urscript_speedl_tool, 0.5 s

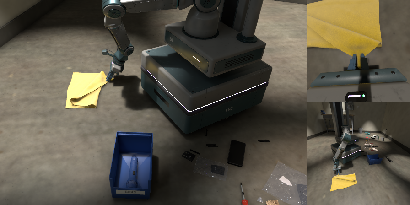R -225 983 1404, -46 89 -3, -8 -1 100, 12. Camera 1000, 2 63 77, 100 -3 0

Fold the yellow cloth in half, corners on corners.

speedl(in_tool([0.010, -0.011, 0.008, 0.02, 0.00, 0.00]), a=5)
rq_move(236)
